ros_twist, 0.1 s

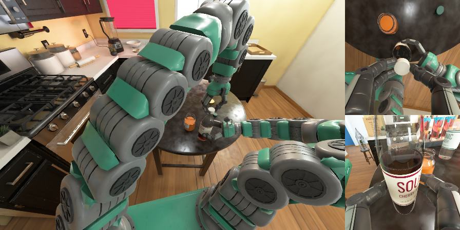R 391 -277 76, 40 86 -33, 91 -42 0, 45, tips 0 -31 144, 12 31 146, -12 33 146. L 391 -280 231, 0 0 -100, -3 -100 0, 21, tips 0 20 145, 12 -19 146, -12 -18 146. Camera 30 -17 590, 70 -14 -70, -20 -98 0

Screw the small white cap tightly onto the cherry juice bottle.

right_twist: {linear: {x: 0.000, y: 0.000, z: 0.000}, angular: {x: 0.00, y: 0.00, z: 0.00}}
right_gripper: {position: 0.030}
right_thumb: {thumb_x: 0.000, thumb_y: 0.000, thumb_z: 0.000}
right_index: {index_x: 0.000, index_y: 0.000, index_z: 0.000}
right_middle: {middle_x: 0.000, middle_y: 0.000, middle_z: 0.000}
left_twist: {linear: {x: 0.000, y: 0.001, z: -0.013}, angular: {x: 0.00, y: 0.00, z: 0.00}}
left_gripper: {position: 0.007}
left_thumb: {thumb_x: 0.000, thumb_y: 0.000, thumb_z: 0.000}
left_index: {index_x: 0.000, index_y: 0.000, index_z: 0.000}
left_middle: {middle_x: 0.000, middle_y: 0.000, middle_z: 0.000}
